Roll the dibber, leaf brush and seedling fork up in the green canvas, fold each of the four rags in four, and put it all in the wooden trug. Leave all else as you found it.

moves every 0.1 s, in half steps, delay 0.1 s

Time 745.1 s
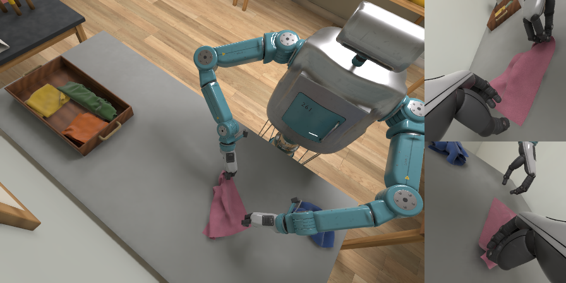C561 R546738342501600497515497401000t515543622i521556624m504555623e513660426 L568729287497600501599503487031t515476624i521430625m504431625e660656293

L479542512499536498500
L489538508499524498500
L492534506
L497528502498502501500
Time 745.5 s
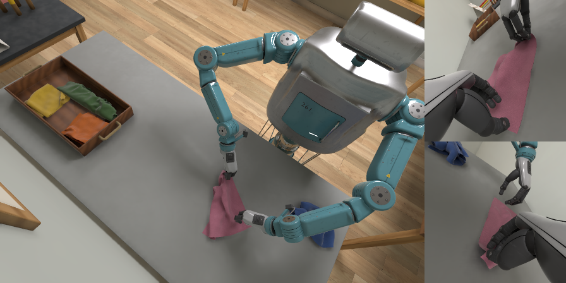C561 R546738342501600497515497401000t515543622i521556624m504555623e513660426 L564737289498600501594502467031t515476624i521430625m504431625e650666300

L497524502
L498518501
L498514501
hold
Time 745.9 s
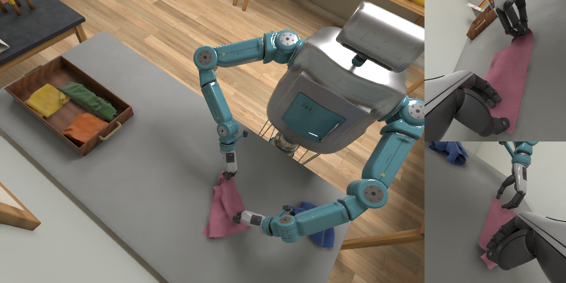C561 R546738342501600497515497401000t515543622i521556624m504555623e513660426 L563742290498600501594503467031t515476624i521430625m504431625e648669303

hold
L499500498
hold
L500500500
